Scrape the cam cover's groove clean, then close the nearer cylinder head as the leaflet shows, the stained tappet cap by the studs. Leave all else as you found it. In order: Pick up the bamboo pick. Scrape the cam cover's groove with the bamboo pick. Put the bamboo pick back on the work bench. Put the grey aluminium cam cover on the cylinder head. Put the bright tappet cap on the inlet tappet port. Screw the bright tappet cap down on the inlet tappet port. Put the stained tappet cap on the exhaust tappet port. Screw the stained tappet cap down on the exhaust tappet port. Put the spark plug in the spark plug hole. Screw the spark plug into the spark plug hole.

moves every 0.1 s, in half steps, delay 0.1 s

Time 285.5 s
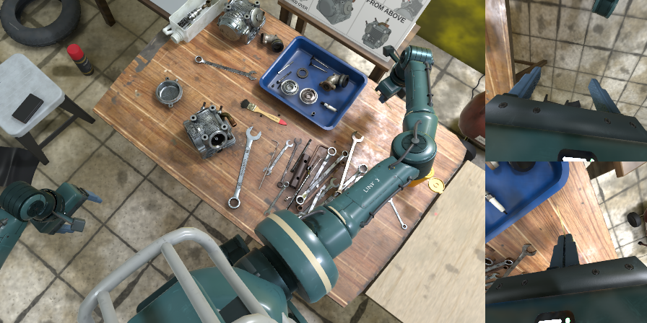C572 R610757384498600499581502559001e593685313 L408732292519598507437518424082e367693221

R393474479498468508500 L547482556502468467460
R390474479499468511500 L546480558502470467462e512510527
R391476478499468511500 L546480558500472468500
R391474478500468509500 L546480558498472467500
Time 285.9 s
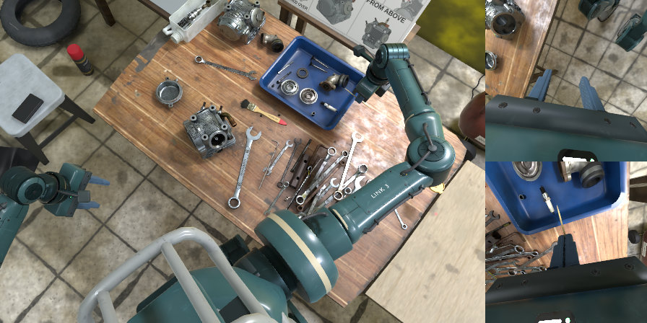C572 R588750379493600497565506575001e597678307 L418728304540590516463531413046e370696227

R391474478500468509500 L546482558496472466500
R391474478499468511500 L544480557495472465500
R391474478500468512500 L545480555493474464500
R393474479501468510500 L545478555493476464500
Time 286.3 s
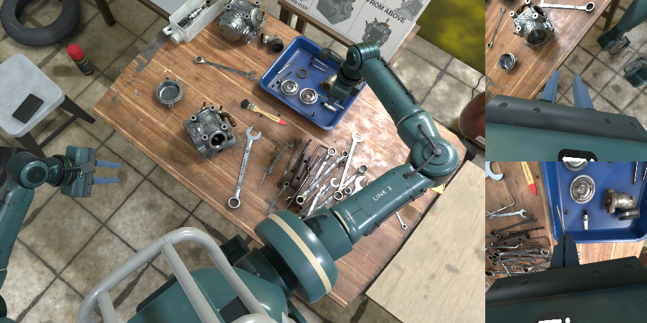C572 R565744374488599495545510589001e597677307 L428723316557579522490534406026e374699235

R393474479501470510500 L545478555491476463500
R393474479501470510500 L544478557491478463500
R393474479503468511500 L542480556489480462500e528514532
R393472479503468511500 L542478556488480461500
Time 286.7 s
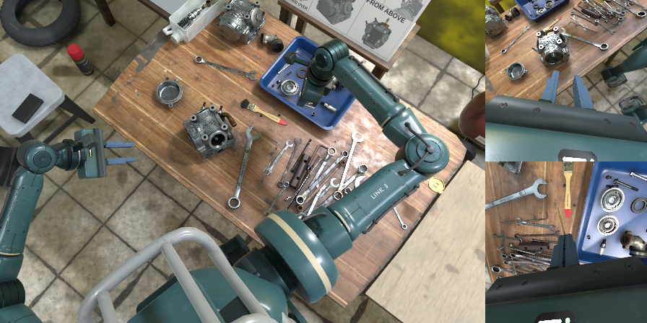C572 R542738370482598493523511597001e594682312 L437718328573563528515526405026e380704242

R393474479503470511500 L545478555487482463500
R393474479503470511500 L546480553487484463500
R394474477505470512500 L548488550487486465500
R394472477505470512500e445532545 L552496545490490474500
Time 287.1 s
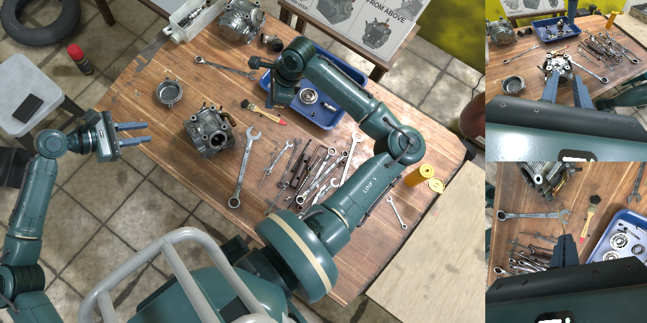C572 R519733365477597491499509600001e587691320 L447714340584543533532509406026e387707250

R394472477505470512500 L557508537494496485500
R394472480506470510500 L559514531
R393474479506470510500 L559520526
R400476478506472510500 L554522523
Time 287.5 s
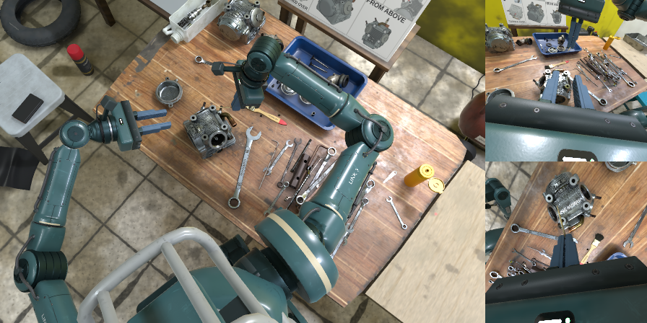C572 R496727360471595488476504597001e573698330 L459715348588534534537499407026e397710257

R439484486505482507500 L533516514
R480494495
hold
hold
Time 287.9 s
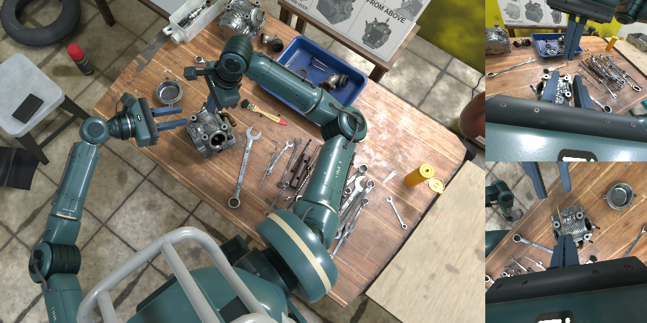C572 R482723358468594487463500593001e562701335 L466718352587534534537500407026e402711260

L500500500
R500500500
L510500503500500500488
L525502509
L536506513
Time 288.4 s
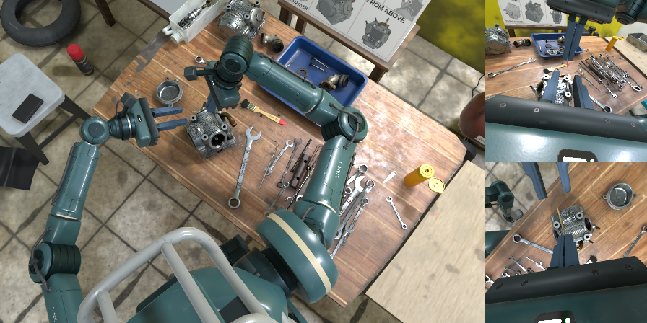C572 R482723358468594487463500593001e562701335 L467718352587534535537500407020e403711260

L540506515
L531504510
L516502504
hold
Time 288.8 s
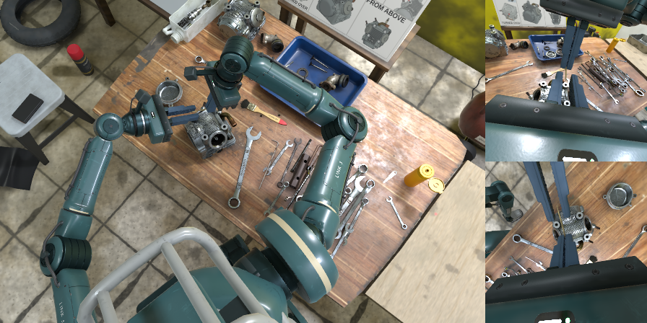C572 R482723358468594487463500593001e562701335 L475719354587534534537500407014e408711263

hold
hold
L500500500500500500486
hold
hold
